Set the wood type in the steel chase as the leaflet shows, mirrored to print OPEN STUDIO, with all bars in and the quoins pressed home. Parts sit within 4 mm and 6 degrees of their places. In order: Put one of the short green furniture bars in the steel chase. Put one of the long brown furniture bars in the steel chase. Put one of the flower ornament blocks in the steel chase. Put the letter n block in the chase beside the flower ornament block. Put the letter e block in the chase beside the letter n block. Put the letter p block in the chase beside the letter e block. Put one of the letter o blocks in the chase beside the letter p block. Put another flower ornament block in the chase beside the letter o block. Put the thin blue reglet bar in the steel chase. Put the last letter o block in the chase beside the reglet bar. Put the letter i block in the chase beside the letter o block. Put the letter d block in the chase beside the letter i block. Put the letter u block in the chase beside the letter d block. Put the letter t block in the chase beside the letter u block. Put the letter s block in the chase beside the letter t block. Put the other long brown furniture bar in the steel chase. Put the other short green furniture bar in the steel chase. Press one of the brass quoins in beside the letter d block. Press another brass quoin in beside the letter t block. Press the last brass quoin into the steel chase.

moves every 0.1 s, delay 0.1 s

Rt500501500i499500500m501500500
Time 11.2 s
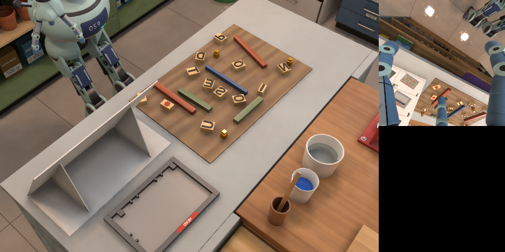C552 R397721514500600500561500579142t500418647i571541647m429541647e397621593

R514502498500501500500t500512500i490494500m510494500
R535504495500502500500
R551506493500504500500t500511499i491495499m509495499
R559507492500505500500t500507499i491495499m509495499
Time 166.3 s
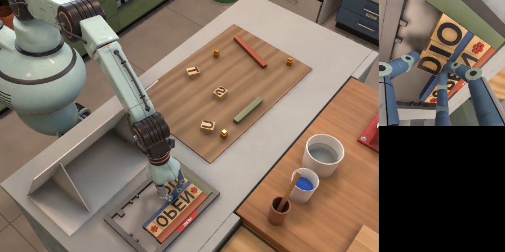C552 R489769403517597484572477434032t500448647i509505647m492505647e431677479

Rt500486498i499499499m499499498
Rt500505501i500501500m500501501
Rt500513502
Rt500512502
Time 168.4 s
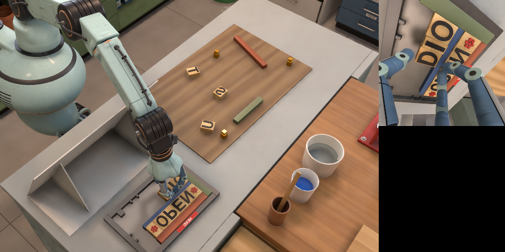C552 R491763405515598485569479430035t500442647i508504646m492505647e432675480

R513490534511536506500
R512496533510540505500
R511497532509541503500
R510497530505541501500
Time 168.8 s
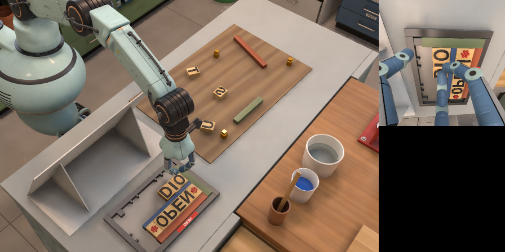C552 R495757419502600495527495404035t500442647i508504646m492505647e437676485

R509498529502540500500
R509499529501541500500
R509499527500540500500
R509499527500541500500
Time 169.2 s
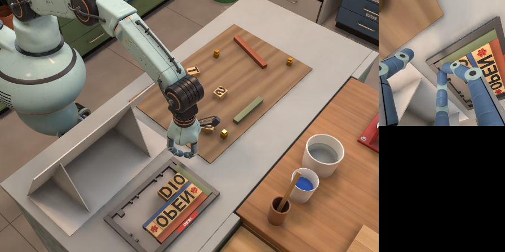C552 R499756432500600500467500406035t500442647i508504646m492505647e440671491

R509499528500541500500
R509500529500541500500
R509500529500540500500
R510500530500540501500
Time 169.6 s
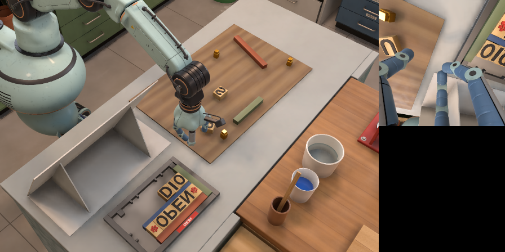C552 R503756444500600500418500443035t500442647i508504646m492505647e442665498

R511500532499541501500
R512501537500540500500
R513502539500537499500
R511509534500526499500
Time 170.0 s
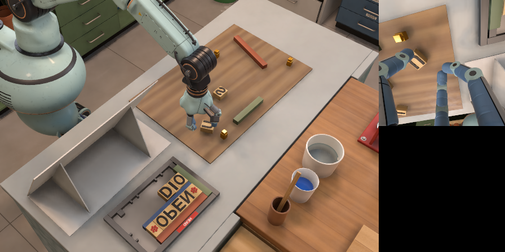C552 R508756459499600500400499500035t500442647i508504646m492505647e444660506

R508513527500514499500
R505510515
hold
hold
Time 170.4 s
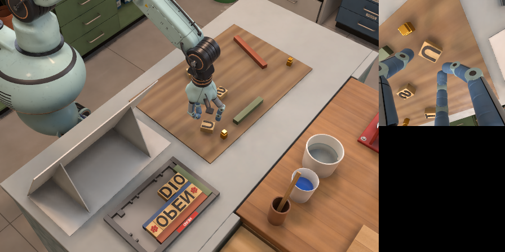C552 R511760470500600500403500526035t500442647i508504646m492505647e446659512

hold
R500513500500501500500
R500525501
R500527500
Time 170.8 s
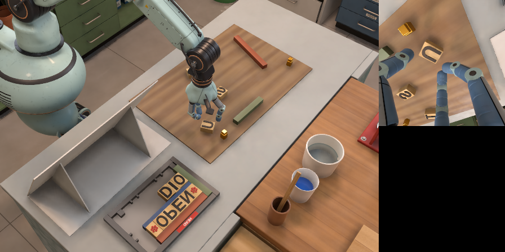C552 R511762470500600500404500526035t500442647i508504646m492505647e446660512

R500521500
R500512500
hold
hold
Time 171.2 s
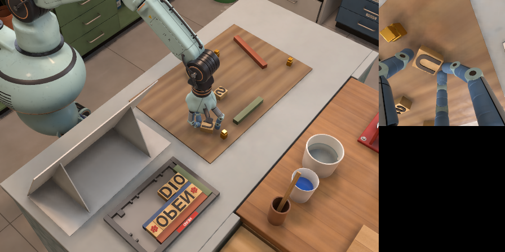C552 R511771470500600500404500527035t500442647i508504646m492505647e449664511

Rt500511500
hold
hold
Rt500506500i501500501
Rt500509499m499499500
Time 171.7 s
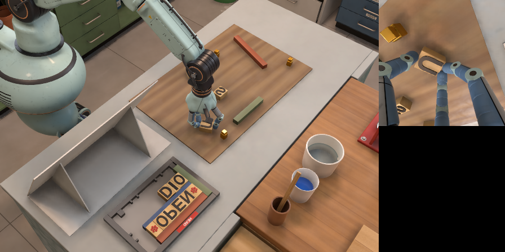C552 R511771470500600500404500527030t500450647i508505646m492506647e449664511

Rt500511498i501499501m499498499
Rt500512497i501498500m499496499
Rt500512497i501496499m499494498
Ri500493498m499492498
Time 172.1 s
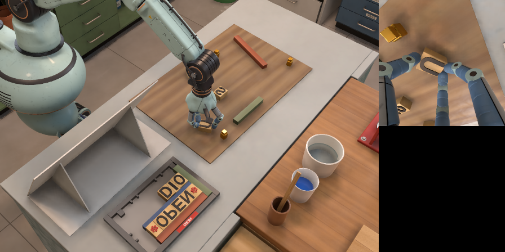C552 R511771470500600500404500527030t500454646i509508648m491507647e449664511

hold
hold
R497481492500497500500
R492465481500490501500
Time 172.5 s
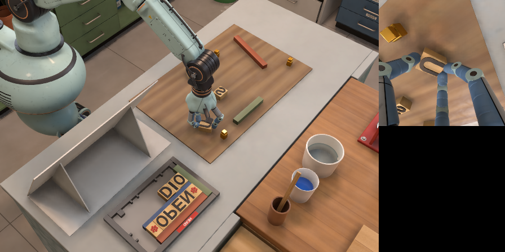C552 R511770470500600500403500526030t500453646i508507647m491507647e449664511

R487468469501477501500
R484483461501465501500
R484492459500459500500
R485496463500458500500
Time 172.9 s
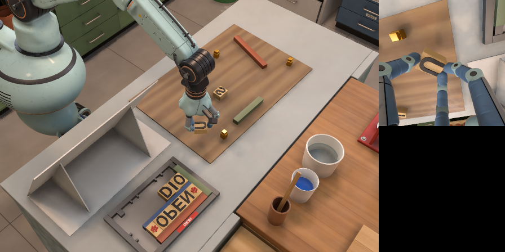C552 R505759456499600500401499487030t500453646i508507647m491506647e444661506

R486497466500458500500
R487498468500458500500
R487499469500458500500
R487499469500458500500
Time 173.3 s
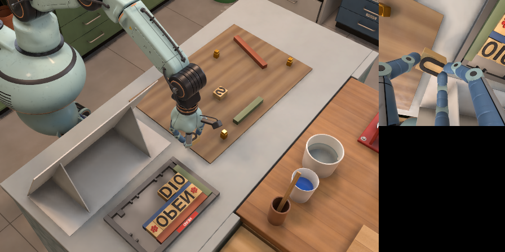C552 R500758441499600500429500430030t500453646i508507647m491506647e441664497

R487500469500458500500
R488500470500458500500
R488500470499458500500
R487500468498458500500
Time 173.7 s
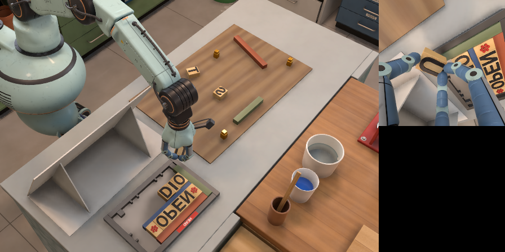C552 R494757427500600500484500401030t500453646i508507647m491506647e438670489

R486500467495458499500
R485501465492458498500
R483502461489459495500
R481505459488460493500
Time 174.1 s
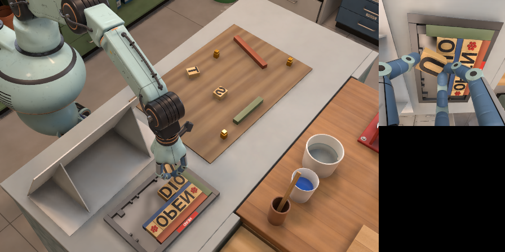C552 R488758412505600492546490412030t500453646i508507647m491506647e434673483

R484511465491472494500
R489516474495486497500
R495512486498494498500
R499504496
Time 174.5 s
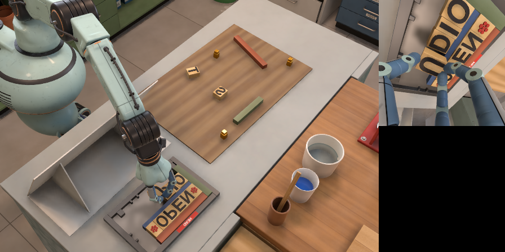C552 R483763398516598485572478434030t500453646i508507647m491506647e428674477

R499500500
hold
R500501500
R500506500501500499500
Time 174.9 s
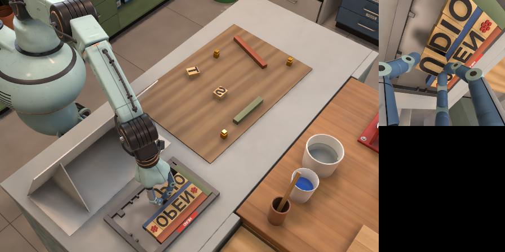C552 R483763398517597485572477435030t500453646i508507647m491506647e427675476

R499511500502500499500
R499513500
R500513500
R501508501
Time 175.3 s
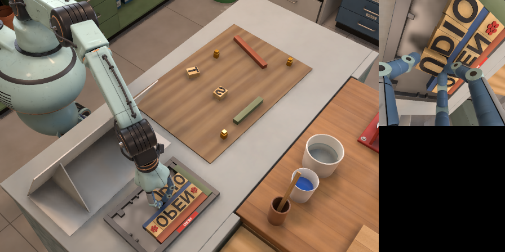C552 R482768398518597486572478434030t500453646i508507647m491506647e427677475

R501504501
R502502500
R503501499
hold
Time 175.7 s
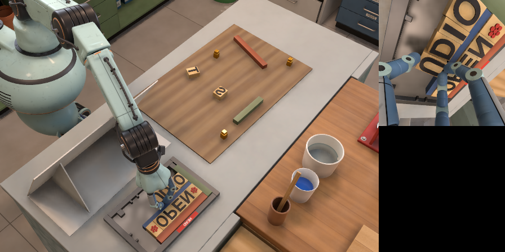C552 R483770398518597486572478434030t500453646i508507647m491506647e428679475

hold
R500500500
hold
Rt500489500i500497499m501498500
Rt500481499i500496499m502497500
Rt500475498i500495499m503496500
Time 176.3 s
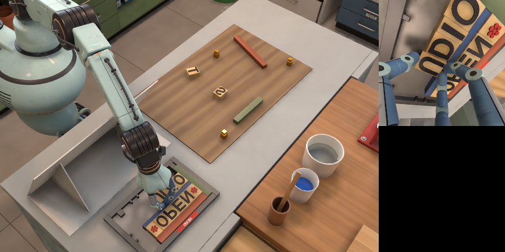C552 R483770398518597486572478434032t500449646i509505647m491505647e428679475

Rt500487499i500498500m501498500
Rt500503501i500501500m500501500
Rt500511502m499502500
Ri500502501
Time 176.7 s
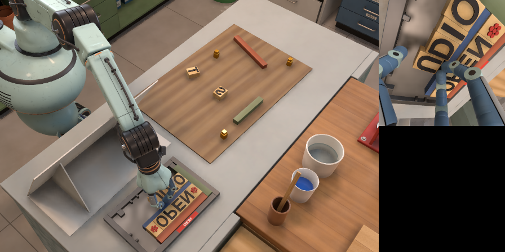C552 R483770398518597486572478434039t500435645i509503646m492504647e428679475

Rt500505501
Ri500501500
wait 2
R502498499500500499500
R504497497
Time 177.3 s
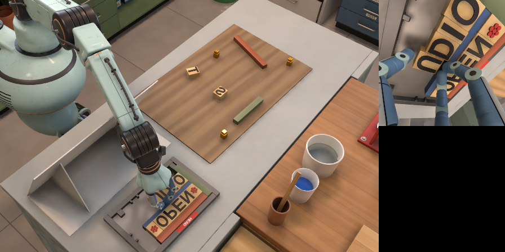C552 R483770398518597486572478434035t500442647i508505646m492505647e428679475

R505498496
R505499496
R503500497
hold
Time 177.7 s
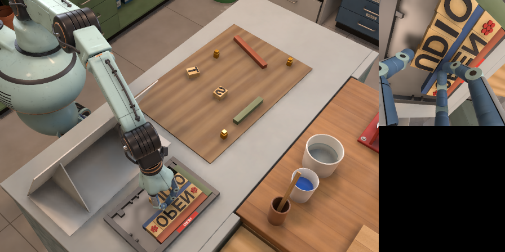C552 R485769396519597486572477434035t500442647i509505646m492505647e428682474

hold
hold
R499498501
R497496502
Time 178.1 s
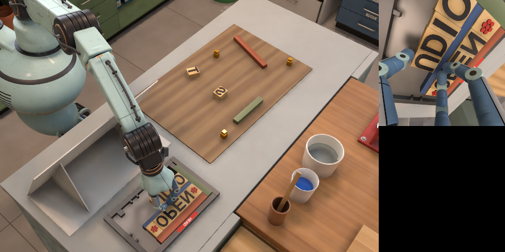C552 R486769396519597486572477434035t500442647i509505646m492505647e428683474

R497493501
R499489503
R504479512500498500500
R510472524500496501500
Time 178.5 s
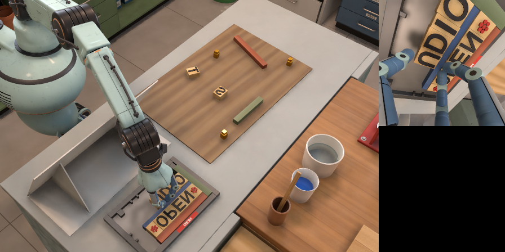C552 R485764397519597486572477435035t500442647i509505646m492505647e428679475

R516477538501494501500
R520487549502491502500
R521495554502489503500
R520499556502488503500
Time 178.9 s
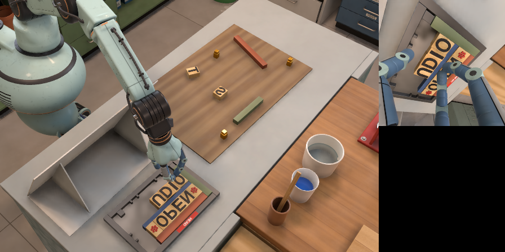C552 R492756415518598489579479443035t500442647i509505646m492505647e430666485

R518500557502486503500
R515500556502485503500
R514499556502485503500
R512499557502484503500
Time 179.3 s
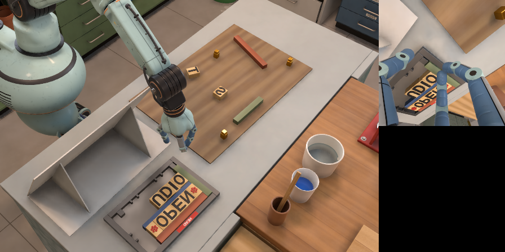C552 R499756440516599494590483460035t500442647i509505646m492505647e435656498

R511499558501484504500
R510499557501484504500
R510499557501484504500
R510499557501483504500
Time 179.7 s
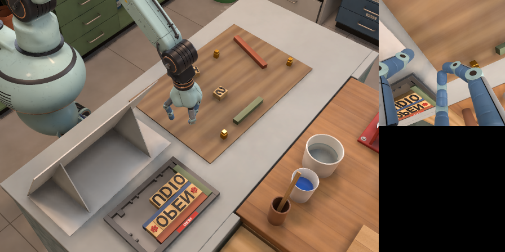C552 R503756466511599499598488484035t500442647i509505646m492505647e437649511

R509499558501484504500
R509499558501485503500
R509499559500485503500
R509499558500486503500
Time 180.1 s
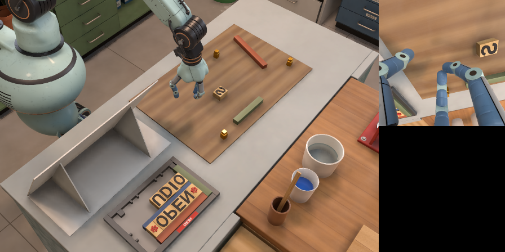C552 R507756491506600501600494507035t500442647i509505646m492505647e439645524

R509500558500487503500
R508501558500488503500
R508501557500489502500
R508503554500491502500
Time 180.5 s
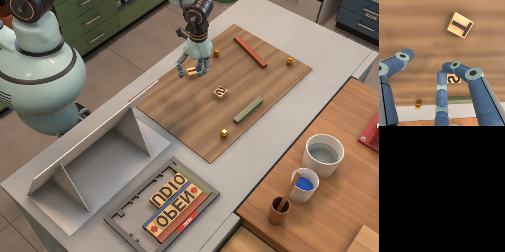C552 R510756517502600500596498526035t500442647i509505646m492505647e441644537

R506509541500495501500
R504513528
R502509512501499500500
hold
